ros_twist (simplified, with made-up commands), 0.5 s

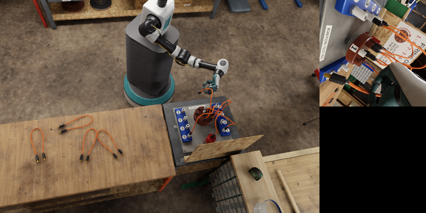R 588 -300 1043, -54 -81 -20, 84 -52 -17, 0, tips 17 36 108, 19 51 109, 7 45 63, -10 43 56, -22 42 51. Base. Camera 687 -1216 2387, -18 42 -89, 83 55 10

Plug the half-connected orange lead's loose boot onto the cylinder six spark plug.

twist: {linear: {x: 0.000, y: 0.000, z: -0.078}, angular: {x: 0.00, y: 0.00, z: 0.00}}
gripper: {position: 0.000}
thumb: {thumb_x: 0.000, thumb_y: 0.000, thumb_z: 0.000}
index: {index_x: 0.000, index_y: 0.000, index_z: 0.000}
middle: {middle_x: 0.000, middle_y: 0.000, middle_z: 0.000}
ring: {ring_x: 0.000, ring_y: 0.000, ring_z: 0.000}
little: {little_x: 0.000, little_y: 0.000, little_z: 0.000}
cmd_vel: {linear: {x: 0.000, y: 0.000}, angular: {z: 0.000}}
